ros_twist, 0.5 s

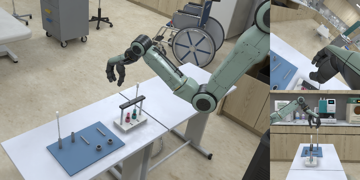R 605 170 1042, 0 0 -100, 100 -7 0, 29, tips 19 32 149, 31 80 150, 8 80 150, -14 48 79. Camera -179 942 1742, 54 -63 -56, -71 -69 9

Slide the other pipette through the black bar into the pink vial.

twist: {linear: {x: 0.046, y: 0.240, z: -0.002}, angular: {x: 0.00, y: 0.00, z: 0.00}}
gripper: {position: 0.029}
thumb: {thumb_x: 0.000, thumb_y: 0.000, thumb_z: 0.000}
index: {index_x: 0.000, index_y: 0.000, index_z: 0.000}
middle: {middle_x: 0.000, middle_y: 0.000, middle_z: 0.000}
ring: {ring_x: 0.000, ring_y: 0.000, ring_z: 0.000}
